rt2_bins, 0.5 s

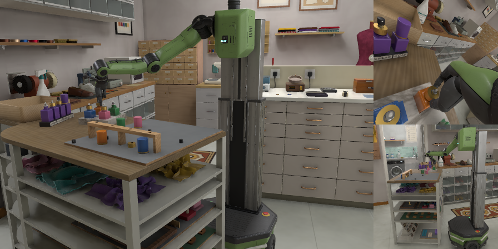R 415 -633 972, 0 0 -100, -69 -72 -1, 11, tips 12 28 124, 19 64 126, 6 45 70, -10 42 61. Base. Camera 1714 593 1260, -86 -46 -24, -47 89 -2

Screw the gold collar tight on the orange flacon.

0 128 128 128 128 128 128 203 123 113 131 129 143 131 128 128 128 128 128 128 128 128 128
